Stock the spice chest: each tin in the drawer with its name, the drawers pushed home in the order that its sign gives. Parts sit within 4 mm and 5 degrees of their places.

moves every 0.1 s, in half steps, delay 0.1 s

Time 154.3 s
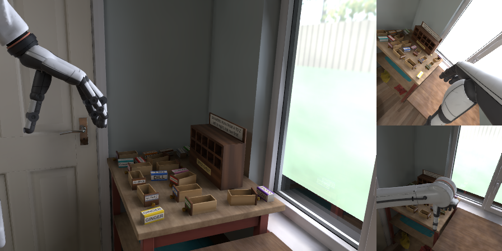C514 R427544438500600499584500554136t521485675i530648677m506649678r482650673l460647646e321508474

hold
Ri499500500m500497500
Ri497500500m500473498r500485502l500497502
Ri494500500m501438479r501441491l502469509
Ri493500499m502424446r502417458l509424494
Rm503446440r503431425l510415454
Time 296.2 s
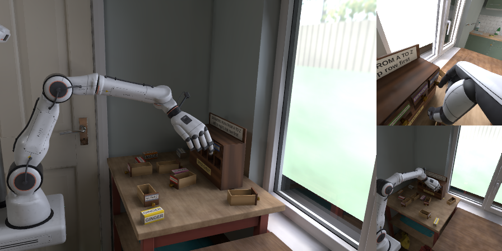C514 R524603571536589527561500420043t522522677i521610678m509562605r486557594l470555585e383536535

R489500480502502498500t500503500i501499500
R480506461503506496500t500507499i500495499r500500499l500500499
R494516434503516494500t500514498i500487498m500500496r500500496l500501497
R517524416505526493500t501520497i501480497m500500495l501501496
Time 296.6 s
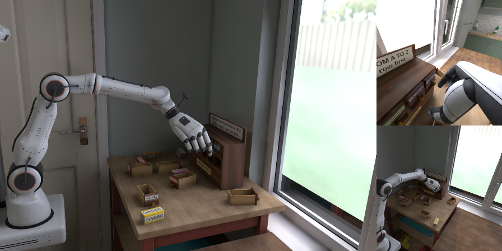C514 R522604567538588528559500419039t522525677i522608678m509562605r486557594l470555584e380535534

R538532411505530491500t499496501i499504501m500500502r500500501l501500501
R553532415503530490500m500500503l500500502
R568528427503526490500r500500503
R578526437501526490500t500496500m500500501l500500501
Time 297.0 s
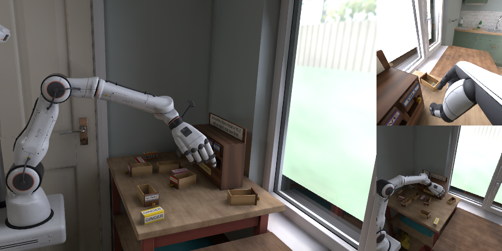C514 R530610549549585522541500409033t521529677i522605678m509562604r486557593l470556583e385536532

R585526448501524492500
R590528455501522492500
R585534462501520490500
R571538470500520490500
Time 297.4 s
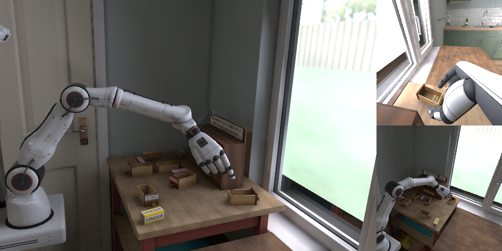C514 R549616536556582515525501403038t521526677i521608678m509562605r486557594l470556584e402546534

R545540483499516492500
R521536493499510494500
R506520499
hold
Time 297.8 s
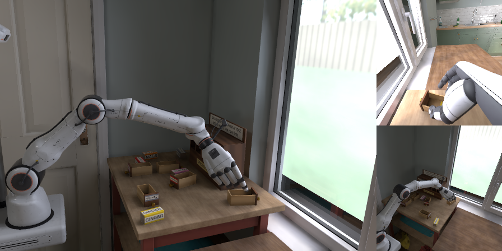C514 R561625531561579509514500401038t521526677i521608678m509562605r486557594l470556584e414556536

hold
hold
R498498500
R498506500
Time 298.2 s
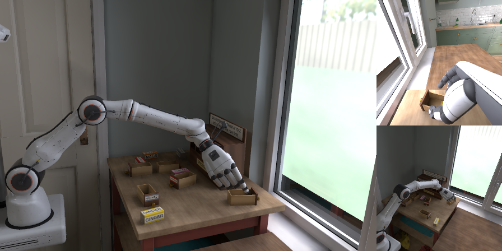C514 R561626532562578508513500401038t521526677i521608678m509562605r486557594l470556584e414556536

R496520499500502500500
R496530499
R496528501
R496524501
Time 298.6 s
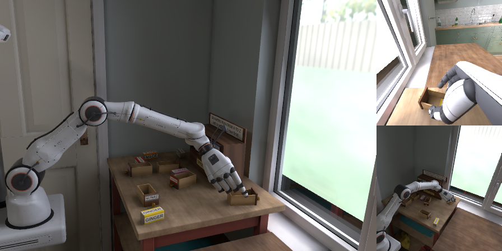C514 R560631532562578508513500401038t521526677i521608678m509562605r486557594l470556584e415557537

R498524500
R498518500
R498506500
R498498500
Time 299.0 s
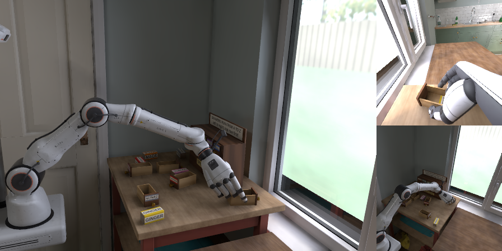C514 R560636532562578508513500401038t521526677i521608678m509562605r486557594l470556584e416558537

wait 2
Rt500506500i500494500
hold
Rt500506500i500494500
Rt501500500i500494500
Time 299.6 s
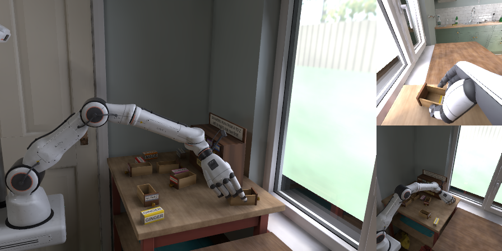C514 R560636532562578508513500401032t521530677i521604678m509562605r486557594l470556584e416558537

Rt501509499i501489498m500500499r500500498l501500499
Rt501519496i502480495m500500495r500500496l501500496
Rt502530493i504474493r500500496
Ri503475493m500500495r500500496l501501496
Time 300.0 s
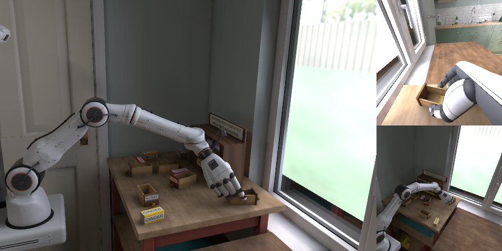C514 R560636532562578508513500401029t521530677i521600678m509562603r486557592l470556583e416558537

R498486500t502530493i503474493m500500496r500500496l501501496
R498466500t502529493m500500496r500501496
R492454499500496498500m500500496r500501496l500501497
R480460499500486498500m500500496r500501496l500501497
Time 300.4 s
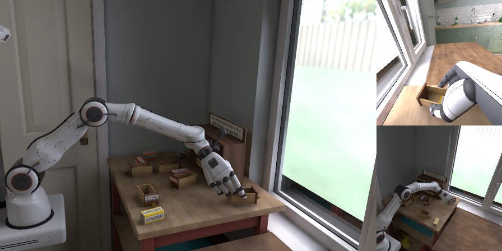C514 R560633532562578508512500401028t521531677i521600678m509562597r486557587l470557578e415557537

R470472499500476500500m500500496r500501496l500501497
R459478502502470500500m500500496r499501496l500501497
R453482501502464500500
R451486503500462500500m500501497r499502498l500501498
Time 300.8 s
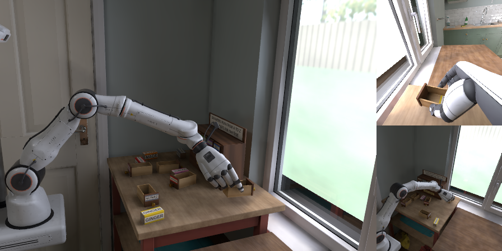C514 R555626533560578517528500404028t521531677i521600678m509562592r486558582l470558574e406548533

R453488503500464500500
R455490503502464502500
R457488502502464502500m500501500r500502499
R463490503500468500500
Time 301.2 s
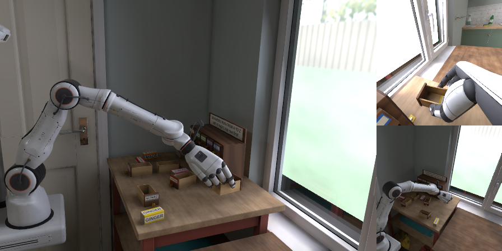C514 R544624535553578534554500416029t521531677i521600678m509563589r486560580l469559572e393539527

R465490503500472500500
R471494502502476500500
R478492501502480500500
R480494501500484500500
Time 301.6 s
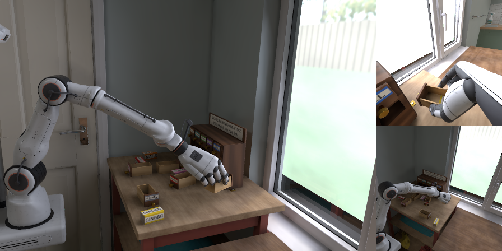C514 R537622536544578544570500429029t521531677i521600678m509564589r486561579l469559572e386536523

R479494503500484502500
R480496501500484502500
R480494501500484500500
R479492503500482500500
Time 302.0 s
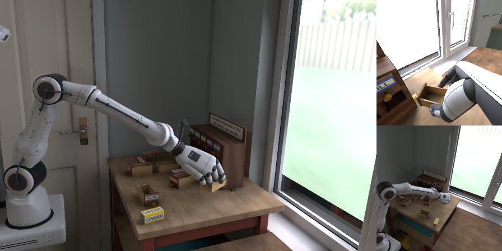C514 R532621536539579548578500438029t521531677i521600678m509564589r486561579l469559572e383535522

R480494501502482500500
R479494503502482500500
R473492504500478500500
R469488505500472500500
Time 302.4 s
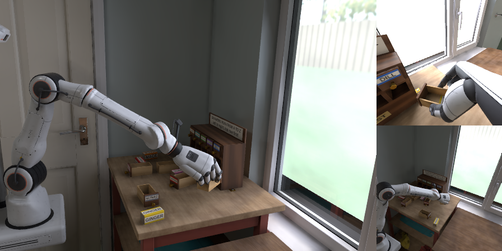C514 R528621536532579553586500448029t521531677i521600678m509564589r486561579l469559572e381534520

R463488507500468500500
R461488506502464500500
R459488506502462498500
R458488508502462500500
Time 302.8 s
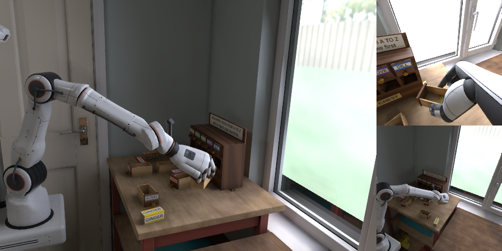C514 R519619538519579559595500469029t521531677i521600678m509564589r486561579l469559572e379533519

R456490508500462500500
R458490508500460500500
R460490510502460502500
R460492510502462502500
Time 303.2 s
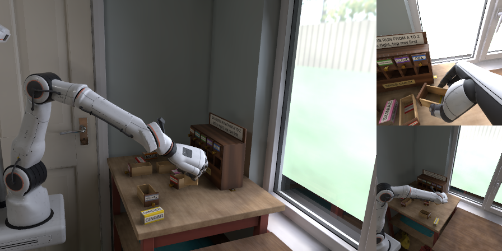C514 R509616540500579561600499501029t521531677i521600678m509564589r486561579l469559572e380534516

R462492512500462502500
R464490513500462502500
R465490515502462502500
R465490515502462502500
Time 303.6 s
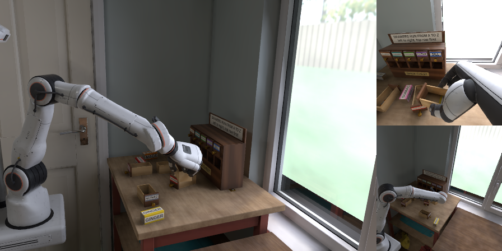C514 R501615543485579559597499525029t521531677i521600678m509564589r486561579l469559572e383535515

R467490517499460504500
R469490520499462504500
R469492520502462502500
R468490522502462502500
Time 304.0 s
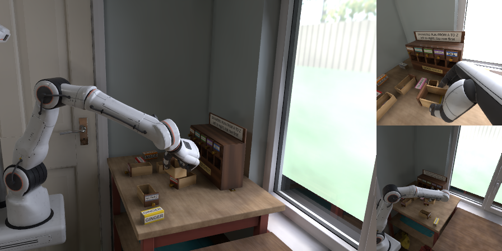C514 R493612546469579553586500551029t521531677i521600678m509564589r486561579l469559572e389538514

R468490522500462502500
R468490522500460502500
R468490522499460504500
R468492522499462504500
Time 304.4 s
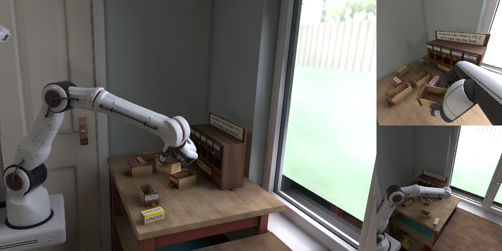C514 R486610550456579542568499573029t521531677i521600678m509564589r486561579l469559572e395541514

R468490524500462502500
R468490524500462502500
R468490524499462504500
R466490523499462504500
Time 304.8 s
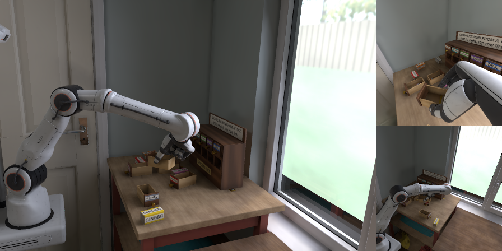C514 R479608555446579528545500589029t521531677i521600678m509564589r486561579l469559572e401544517

R466490523498462502500
R466490523498462502500
R468494524499462504500
R468500524499462504500
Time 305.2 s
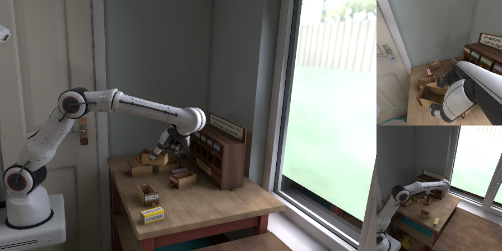C514 R471606559440579509514500599029t521531677i521600678m509564589r486561579l469559572e406548522

R468506524497462504500
R468516522497464504500
R473532518498464502500
R478556513498466502500
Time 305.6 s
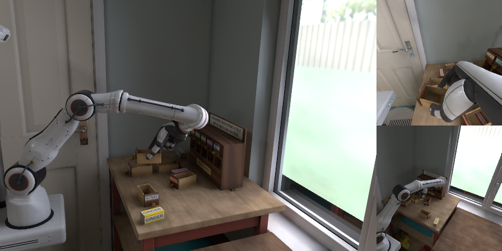C514 R465607563439579494490500599029t521531677i521600678m509564589r486561579l469559572e409550526

R486574510498470502500
R493588505498476502500
R496580501498484502500
R496562499500490500500
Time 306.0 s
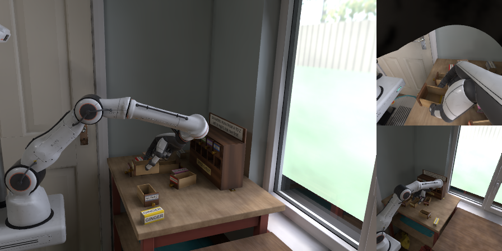C514 R462622565442579479467501595029t521531677i521600678m509564589r486561579l469559572e414555532

R498538500
R498514500
hold
hold
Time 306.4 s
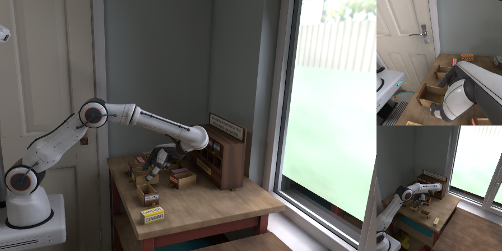C514 R462632565442578476463501593029t521531677i521600678m509564589r486561579l469559572e417558533

R498498498500500500500
hold
hold
R500506500
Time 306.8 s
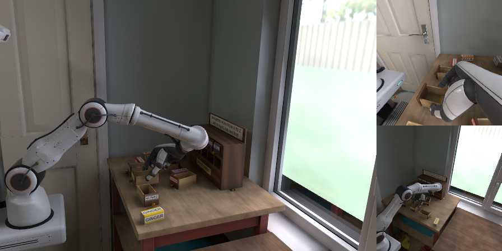C514 R462632564442578477463501593029t521531677i521600678m509564589r486561579l469559572e416558533

R500514502
R498518502
R498514500
R498506500
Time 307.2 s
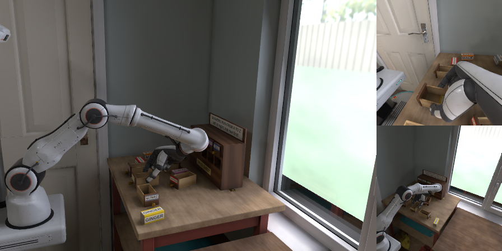C514 R462635565442578476463501593029t521531677i521600678m509564589r486561579l469559572e417559533

hold
hold
R498498498
hold
hold
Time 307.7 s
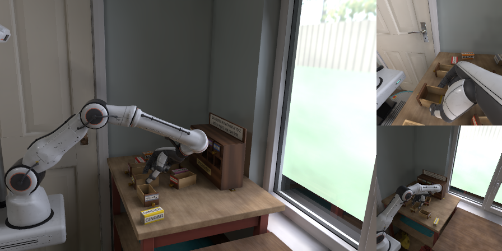C514 R462636565442578477463501593029t521531677i521600678m509564589r486561579l469559572e417559533

Rt501515497i502487497
R498496500t500501500i500499500
Rt500499500i500501500
R498496500t500498500i500501500
R498486500t500498500i500501500
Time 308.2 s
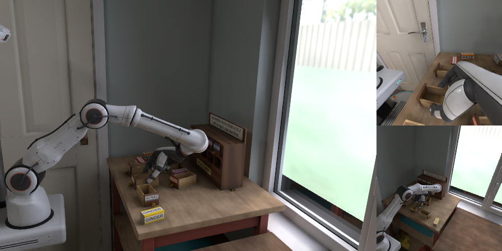C514 R462636565442578477463501593032t521530677i521602678m509564589r486561579l469559572e417559533

R498474500t500498500i500502500
R500462500t500495500i500505500m500499506r500498505l501498505
R500458498t500496500m500499508l500498504
R498472500t501498500m500500508r500498510l501497508
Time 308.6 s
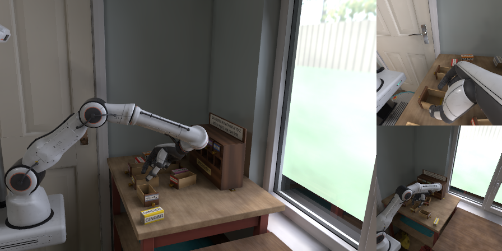C514 R462631565443579477463501593036t521527677i521605678m509563591r486560580l469559573e416558533

Rm500500508r500498507l500499504
Rm500499507r500500505
R498498498m500499506r500500503l500500502
Rr500500503
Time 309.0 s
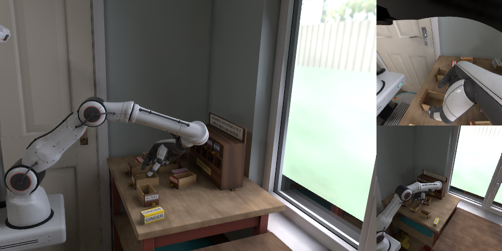C514 R462627565443578477463501593039t522525677i521608678m509562603r486558590l469556580e416557533

R499498496t500504500i501497500r500499503l501499505
R500498488500512500500t500506500i501495500
R502496474500524498500t500506500i500495500
R501494464501532496500t500505500i500495500
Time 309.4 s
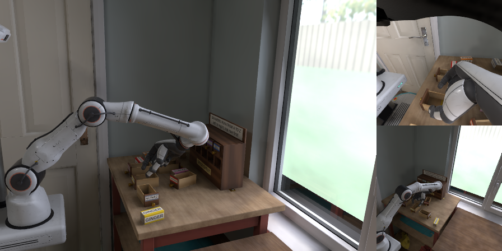C514 R462627564442578478466501594034t522528677i522605678m509562605r486557594l470555584e415556532

R502494460503536496500t500504500i500495500
R502494462503536496500t500506499i500494499m500500499r500500499l500500499
R502494460501536496500t500502500i500498500m500500501r499500500l501500500
R502494462498536498500t500507499i500493499m500500499r500500499l501500499
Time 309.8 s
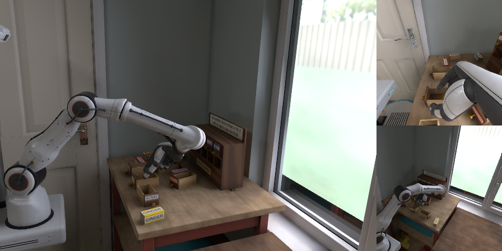C514 R463626557440579495492500600025t522534677i522599678m509562605r486557594l470555585e409550524

R500494462500536498500t501514497i502486497m500500496r500500496l501501496
R500494462501536496500t500498500i500501500m499500501r500500501l500500501
R500494462499536496500i499507501r500500502l500500502
R499494464499536496500m500500503
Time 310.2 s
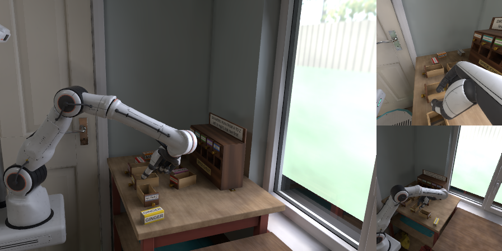C514 R464625548442580514524500597016t522540676i523593677m509562604r486557593l470555584e399543516

R497496463499536496500
R498494461499536496500
R498494461498536498500
R497494463498536498500
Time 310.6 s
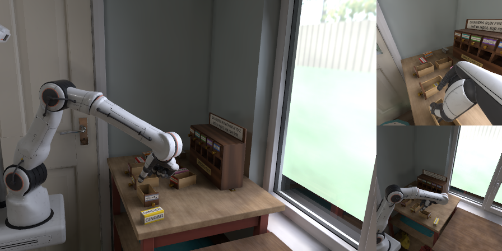C514 R465625542449581527547500588024t521534676i522599678m509562606r486557594l470556585e391539513

R497494463497536495500
R497494465497536495500
R497496465496534497500
R495496465498534498500
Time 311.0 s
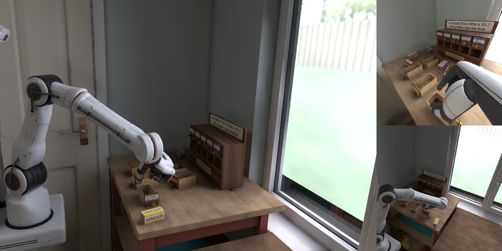C514 R465624534459583539570500572025t521534676i522599678m509562606r486557594l470556585e380534512

R495494467498536498500
R497494467496536497500
R497494465496536499500
R497494465496536499500
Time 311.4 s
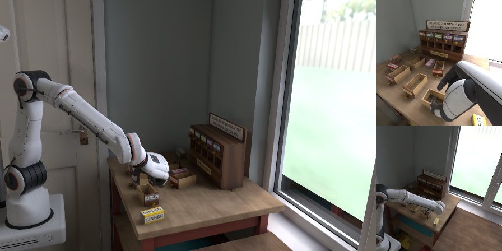C514 R465623527472583548586500550025t521534676i522599678m509562606r486557594l470556585e370531514

R497494467496536497500
R497496469496536497500
R497496469496536499500
R497494469496536499500
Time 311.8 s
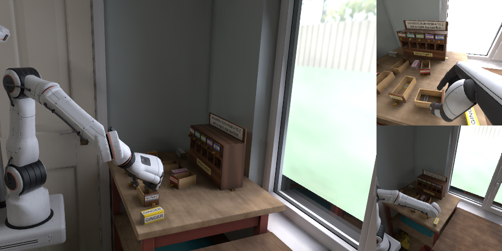C514 R466622520487584552597500524025t521534676i522599678m509562606r486557594l470556585e359530518

R497494469496536499500
R497496469496536499500
R497496469496536499500
R496496471496536501500
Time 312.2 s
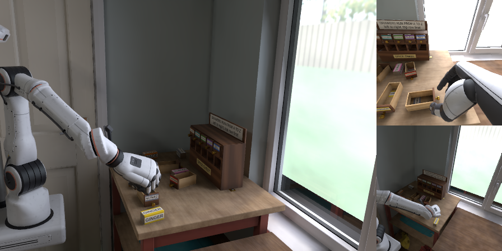C514 R466621513502585553600500496025t521534676i522599678m509562606r486557594l470556585e349529524

R498496471496536501500
R498496471496536501500
R498494471496536501500
R500494472496534501500
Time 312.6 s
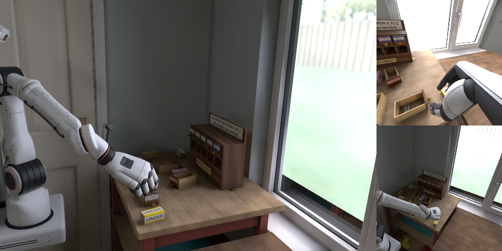C514 R467620505516586549595500468025t521534676i522599678m509562606r486557594l470556585e340531529

R500496474496534501500
R498498473496536501500
R498498473496536501500
R500498476496532501500
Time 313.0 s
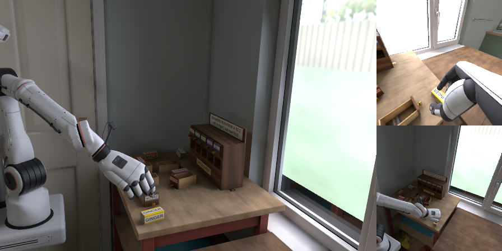C514 R467619498529587540581500441025t521534676i522599678m509562606r486557594l470556585e331533532

R501500478496530501500
R501506480495528503500
R503510482497526504500
R503512482498526502500
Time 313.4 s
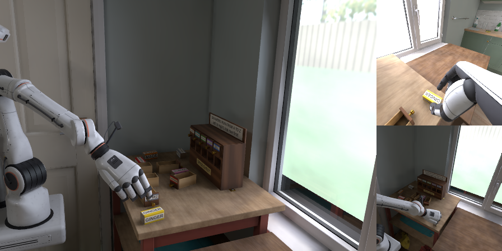C514 R467620493537587531565500424025t521534676i522599678m509562606r486557594l470556585e328533531

R502520486498522502500
R501530492498516502500
R501526496498508502500
hold
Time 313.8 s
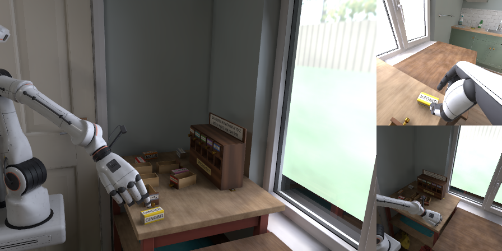C514 R468624490541588526554500416025t521534676i522599678m509562606r486557594l470556585e329533529

hold
R500514500500502500500
R500530502500504500500
R500534502
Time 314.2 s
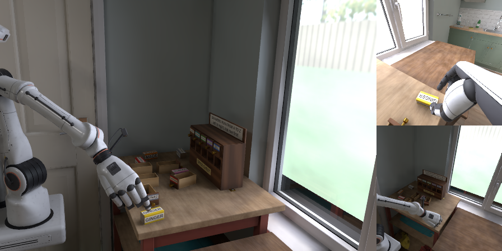C514 R468628490541588525552500415025t521534676i522599678m509562606r486557594l470556585e331532528

R500530500
R500528500
R498524500
R498514500
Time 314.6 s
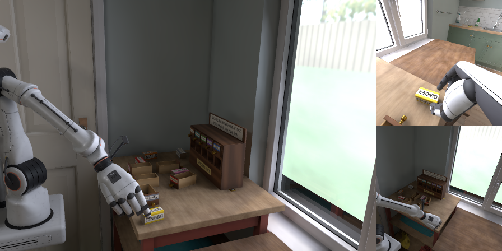C514 R468634490541588525552500415025t522534676i522599678m509562606r486557594l470556585e334531527

hold
hold
Rt500503500i500499500
Rt500505500i500496500
Rt500505500
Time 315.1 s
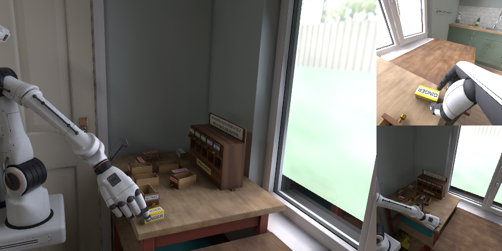C514 R468635490541588525552500415024t522535676i522599678m509562606r486557594l470556585e334531527

Rt500504500i500496500
Rt500504500i500496500
Rt500499500
Rt500502499m500500499r500500499l500500499
Rt500508498i500493498m500500496r500500496l500500497
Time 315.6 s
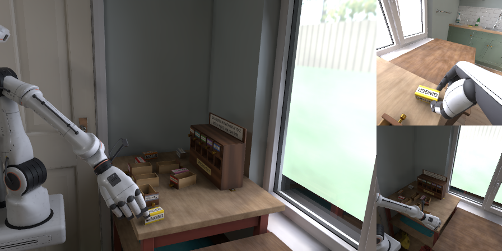C514 R468635490541588524552500415017t522539677i522594678m509561605r486557594l470556585e334531527

Rt501515496i501488496m500499495l501500496
Ri501488497m500500495r500500496l501501496
R500496502500500502500t501515497i502487497m500500495r500500496l501501496
R499478510498502502500t501514497m500500495r500500496l501501496
